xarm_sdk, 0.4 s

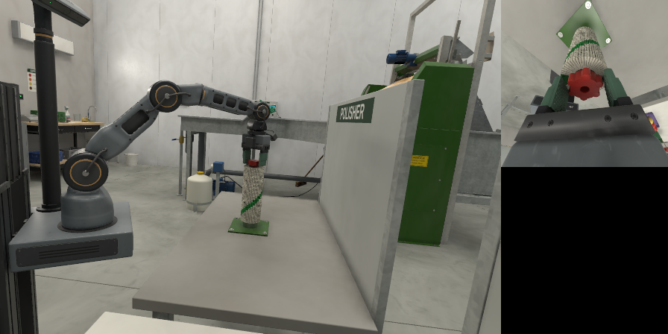R 614 12 1024, 0 0 -100, 51 -86 0, 60. Base. Camera 142 -941 1184, 43 89 -17, 90 -42 7
arm.set_servo_cartesian([614.0, 11.6, 1023.9, -179.9, -0.1, 31.0])
arm.set_gripper_position(546)
base.move(0.0, 0.0, 0.0)

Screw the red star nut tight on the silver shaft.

arm.set_servo_cartesian([613.8, 11.6, 1023.8, -180.4, -0.1, 81.7])
